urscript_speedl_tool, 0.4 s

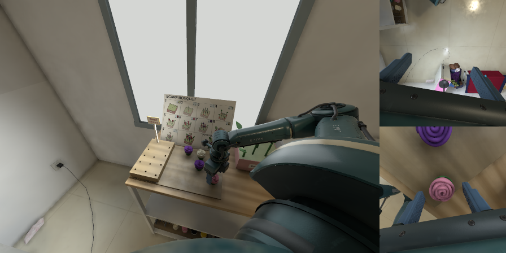R 110 531 343, 0 100 0, 69 0 72, 70. L -413 236 -89, 1 100 0, -44 1 -90, 110. Base. Head -36 37. Camera 596, 0 60 80, 100 0 0

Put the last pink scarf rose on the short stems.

speedl(in_tool([-0.001, -0.001, 0.031, 0.00, 0.00, 0.00]), a=5) # right
rq_move(92) # right
speedl(in_tool([0.000, 0.000, 0.000, 0.00, 0.00, 0.00]), a=5) # left
rq_move(0) # left
set_base([0.000, 0.000, 0.000])
set_head([0.00, 0.00])
